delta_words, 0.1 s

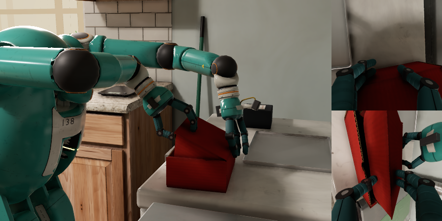R 51 308 1064, 66 73 -16, 71 -68 -20, 38, tips 0 -29 144, 12 27 146, -12 27 146. L 199 364 1068, 15 95 -29, -43 -20 -88, 47, tips 0 32 145, 12 -31 146, -12 -32 147. Base. Camera 435, 0 23 97, 100 1 0

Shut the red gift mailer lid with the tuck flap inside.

R down 1 tipaway 0 open 3t500499502i500503501m500502501 L right 0 tipaway 0 open 1t500500501i500500500m500501499 B500500500
